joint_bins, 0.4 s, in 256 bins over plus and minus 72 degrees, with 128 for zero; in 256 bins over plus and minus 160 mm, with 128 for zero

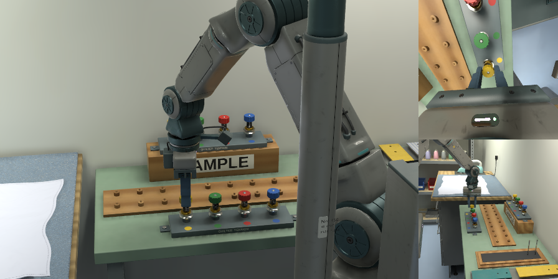R joints -36 28 -9 110 7 43 124, 476 227 73, 0 0 -100, -98 19 0, 27. Torso joints 508. Base. Camera -845 465 791, 90 -20 -40, -22 -97 -2

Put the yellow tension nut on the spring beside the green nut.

117 130 114 127 139 130 179 1 128 128 128 128
